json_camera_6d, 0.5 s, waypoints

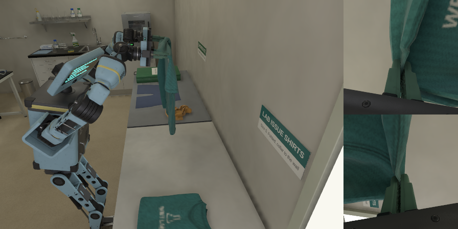R -26 -278 1033, 99 4 14, 8 -97 -24, 3. L -59 -474 1369, 99 5 11, -11 77 63, 4. Base. Camera 1042, -3 -87 -50
{"right": {"position": [-0.026, -0.278, 1.033], "rotation": [-0.126, -0.251, 0.960, 0.076, -0.967, -0.243], "gripper": 0.003}, "left": {"position": [-0.059, -0.474, 1.369], "rotation": [0.053, 0.640, -0.767, -0.112, 0.767, 0.632], "gripper": 0.004}, "base": [0.000, 0.000, 0.000]}

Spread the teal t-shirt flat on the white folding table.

{"right": {"position": [-0.021, -0.272, 1.036], "rotation": [-0.380, -0.190, 0.905, 0.068, -0.982, -0.178], "gripper": 0.004}, "left": {"position": [-0.055, -0.472, 1.377], "rotation": [-0.212, 0.651, -0.729, -0.131, 0.720, 0.681], "gripper": 0.003}, "base": [0.000, 0.000, 0.000]}
